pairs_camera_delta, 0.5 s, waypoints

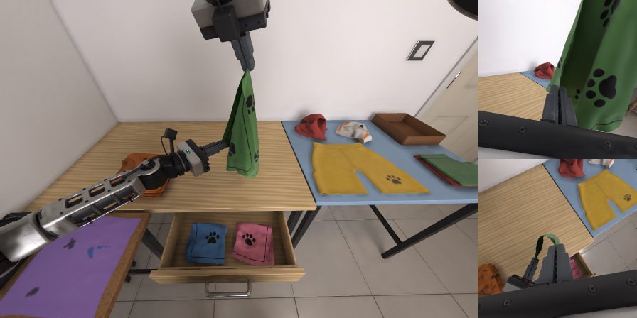R 19 -203 336, 32 35 88, 92 9 -37, 2. L -53 -45 497, 80 -40 44, 60 53 -60, 2. Base. Head 0 42. Camera 1329, 0 -74 -67

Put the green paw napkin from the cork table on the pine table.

R: position x=+3 y=+2 z=-1 rotation rx=+0.5 ry=-2.7 rz=-2.5 grip=-2 | L: position x=-4 y=-1 z=-5 rotation rx=-0.5 ry=-3.1 rz=+0.1 grip=-2 | base forward=+0 left=+0 turn_left=+0.0 | head pan=-0.1 tilt=+0.0
